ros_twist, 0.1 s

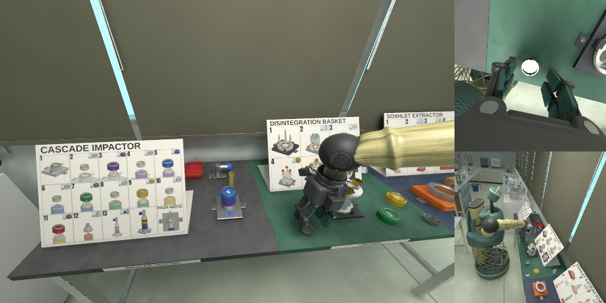R 464 -200 67, 0 0 -100, 23 -97 0, 58. Base. Camera 139 12 472, 85 12 -51, 14 -99 0

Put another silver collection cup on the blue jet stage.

twist: {linear: {x: 0.006, y: 0.001, z: -0.137}, angular: {x: 0.00, y: 0.00, z: 0.00}}
gripper: {position: 0.058}
cmd_vel: {linear: {x: 0.000, y: 0.000}, angular: {z: 0.00}}
